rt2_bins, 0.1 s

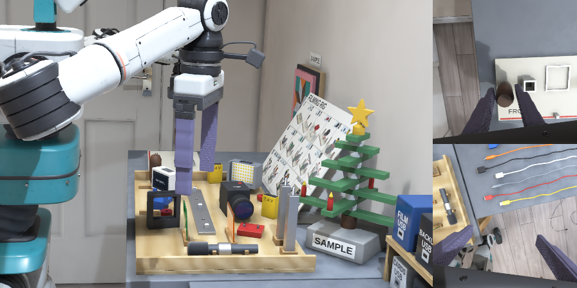R 330 -389 253, 0 0 -100, -42 -91 0, 128. L 453 670 77, 0 0 -100, 4 -100 0, 41. Base. Camera 168 -1322 535, 20 95 -24, 98 -19 5

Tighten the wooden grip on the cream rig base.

0 128 128 128 128 128 128 0 128 128 128 128 128 128 213 128 128 128
